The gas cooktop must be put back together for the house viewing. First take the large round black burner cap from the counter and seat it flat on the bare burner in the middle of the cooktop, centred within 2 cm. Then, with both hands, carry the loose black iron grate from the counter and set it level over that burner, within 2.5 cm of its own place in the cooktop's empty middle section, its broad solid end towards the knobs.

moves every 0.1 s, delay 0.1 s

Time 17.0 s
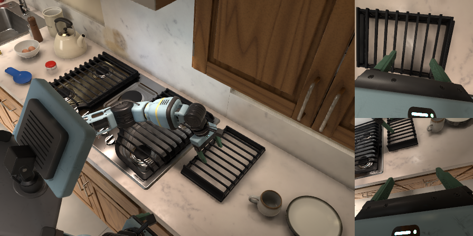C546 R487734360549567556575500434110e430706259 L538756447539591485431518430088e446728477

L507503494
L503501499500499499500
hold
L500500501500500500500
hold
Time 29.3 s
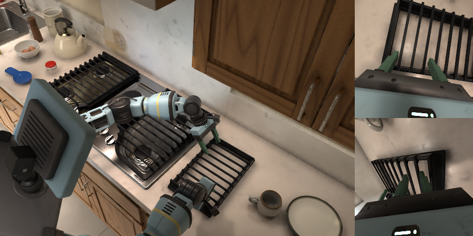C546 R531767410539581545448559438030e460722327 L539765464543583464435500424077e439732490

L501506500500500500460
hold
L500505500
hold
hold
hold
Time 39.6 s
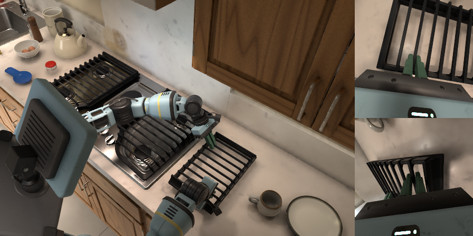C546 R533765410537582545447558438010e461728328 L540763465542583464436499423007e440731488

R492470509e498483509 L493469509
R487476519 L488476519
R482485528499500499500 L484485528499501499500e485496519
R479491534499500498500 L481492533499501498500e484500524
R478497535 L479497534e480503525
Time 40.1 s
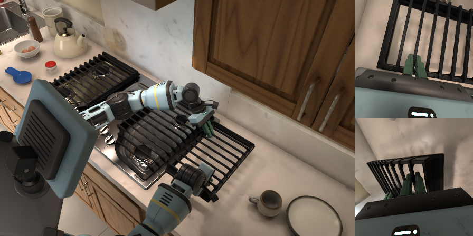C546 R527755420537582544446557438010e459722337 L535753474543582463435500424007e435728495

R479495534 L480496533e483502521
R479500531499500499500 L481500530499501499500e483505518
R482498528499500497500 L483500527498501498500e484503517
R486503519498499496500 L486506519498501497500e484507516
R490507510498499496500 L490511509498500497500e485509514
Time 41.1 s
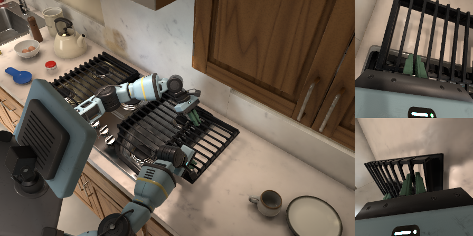C546 R515761439542582540449557436011e455725350 L524760494549577459434501425007e422733509

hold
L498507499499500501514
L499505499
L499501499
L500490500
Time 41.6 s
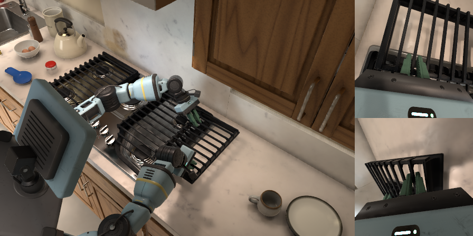C546 R515761439543581540449558436011e455725350 L524760494548577458434500425022e422734509

L499482500
L499475497501500501500
L501472493501500502540
L504480479504500504540
L507490465506500506540
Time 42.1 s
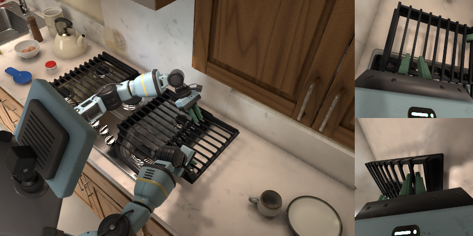C546 R515762439543581540449558436011e455725350 L525750492547578459434500425028e425729506

L508497458507501508540
L509499457508500508531
L509500456508500508500e523486469
L508500457508500508500e521485464
L507499459507500507500
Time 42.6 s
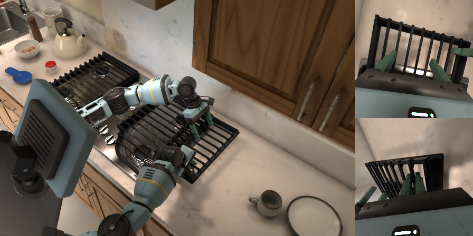C546 R515762439543581540449558436011e455725350 L530748470535589470434501425088e436722492

L506499461507500507500
L505498470506501505500
L503499480504501503500
L501499491
hold
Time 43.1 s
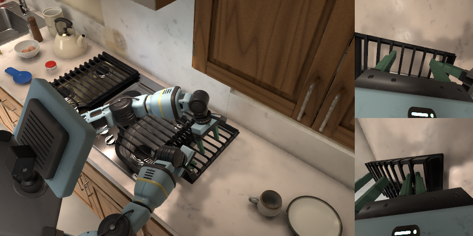C546 R515762439543581540449558436011e455724350 L534748451524595481434502425088e446717472

L499499500
hold
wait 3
L498499500
hold
hold
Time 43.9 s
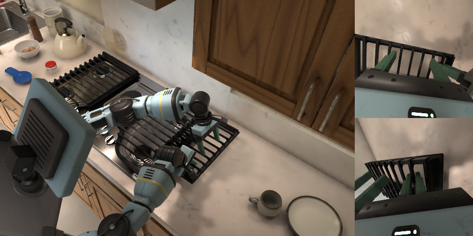C546 R515761439543581540450558436011e455724350 L534747451525595481434502425088e446717472

hold
L499505502500499501500
L500512503
L500515502
L499514501
L499513501
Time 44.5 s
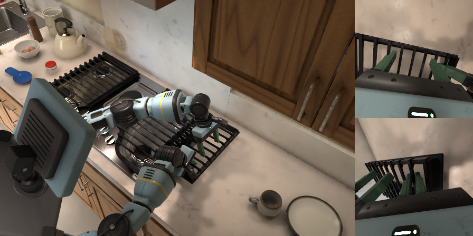C546 R515761439543581540450558436011e455724350 L534753452524595481434501425088e446720473

L499512500
L500511500
L500509500
hold
L498501500
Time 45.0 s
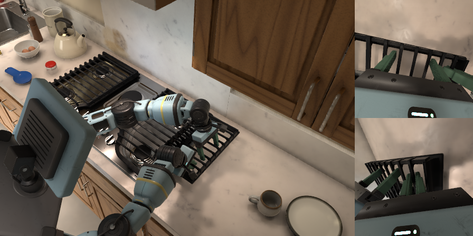C546 R515761439543581540450558436011e455724350 L534759452524595481434501425088e446724475

hold
L499499500500500500460
L499499499500500500460
L499499499500500500460
L499499500500500500490
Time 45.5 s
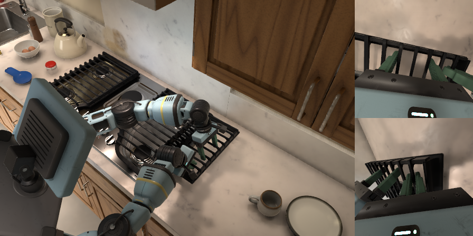C546 R516761439543581540450558436011e455724350 L534759452524595481434501425076e446724475

L499498500500500500490
R498496500 L499497500500500500490
R498497500 L499496500
R498498500 L499495500
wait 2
R498503500499499500510 L499494499
R498503500499499500505
L499492499
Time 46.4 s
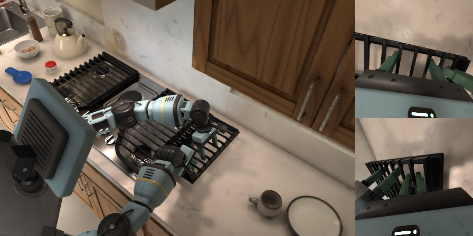C546 R516761440543581540450558436019e455724350 L534759452523596482434501424076e446724475

R499503498 L499489500
R499503499500500500500
R499502499 L499491500499501499500
hold
hold
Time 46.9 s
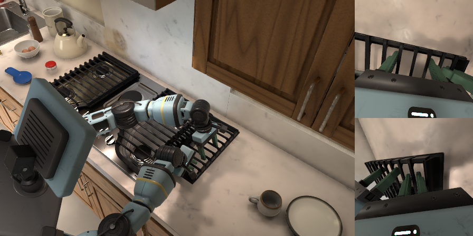C546 R515762440543581540450558435015e455725350 L534759452524595482435502424076e446723474

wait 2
R496494496
R492488493
R490483491
R491481489 L498492500
R494480482 L495490504497500497500
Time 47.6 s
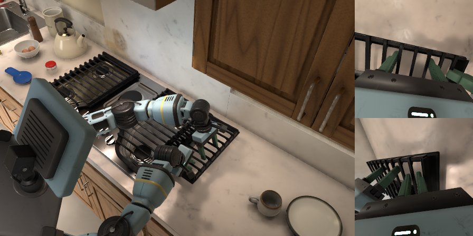C546 R513758437543581540450558435016e456722346 L534759452524595481435502424076e446723475

R496481473 L491488510495500495500e487497530
R498479469 L485489517496499496500
R498479468 L481490520497498498500
R498480468 L478493523498497499500
R499481468 L477490524498497500500
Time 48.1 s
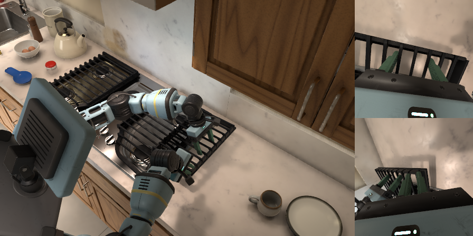C546 R512747423543581540450558435016e459716331 L530756458530593477436502424076e439724488

R499485474 L476490525499497501500
R499489483 L476492524499497500500
R499494491 L476494525499497501500
L477494525499497501500
L478494524
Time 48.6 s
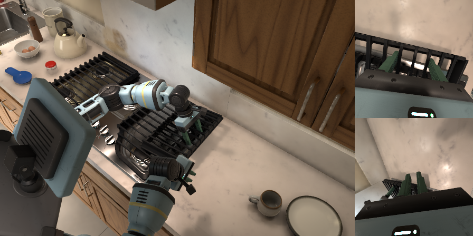C546 R512740411543581540451558435016e459713320 L518755471532592478440502420076e428725503

R499499500 L477495523499498501500e478500519
L477495523499497501500e477499518
L477495524e477501517
L477494523499497500500e477501516
L477496523499497501500e478501514
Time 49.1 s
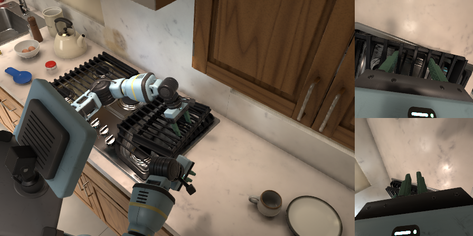C546 R512740411543581540451558435016e459714320 L507755484532592479444501417076e416726513

L480498521500498502500e483501510
L483501517501498504500e489501506
L490505510502499506500e499500500
L497506503503500507500e508499495
L501506497503500506500e511497494
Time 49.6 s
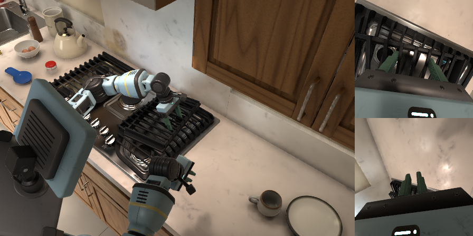C546 R512740411543581540451558435016e459714320 L498759494526595484447500415076e410727516

L501508497503500505512
L501508497
hold
hold
L498501501
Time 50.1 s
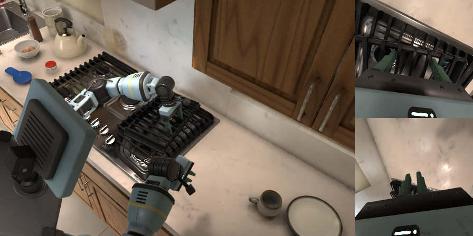C546 R512740411543581540450558435016e459714320 L498761493521597487447500415088e413727515

L493501504
L487501508
L478500514
L471500518
L468500520
